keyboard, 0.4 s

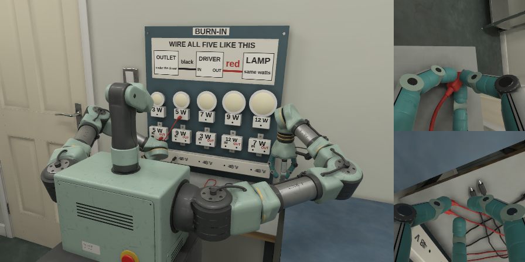R 328 450 959, 5 99 11, -95 8 -29, 24, tips 0 -20 147, 17 10 147, -17 10 147. L -327 562 1054, -74 64 -18, -62 -77 -15, 7, tips 0 9 144, 12 -5 145, -12 -5 145. Base. Camera 583, 1 28 96, 100 -2 0

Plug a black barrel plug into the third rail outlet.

L> z18 thumb 0 17 6 index 19 -12 9 middle -20 -11 9
